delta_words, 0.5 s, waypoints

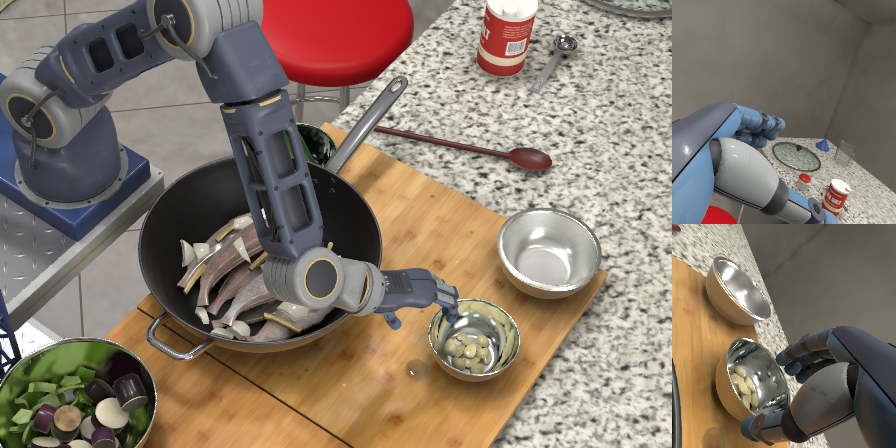R 163 1183 834, 31 95 8, 92 -33 24, 54, tips 12 6 105, 18 72 105, 3 72 105, -10 73 102. L -259 820 1543, 80 32 -51, -58 19 -79, 81, tips 13 10 103, 18 -89 104, 3 -89 105, -11 -90 102. Camera 1307, 4 77 64, 100 -5 0

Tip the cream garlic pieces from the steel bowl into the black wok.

R right 6 down 17 close 8t501503500i500495500m500495500r500495500 L right 0 tipaway 0
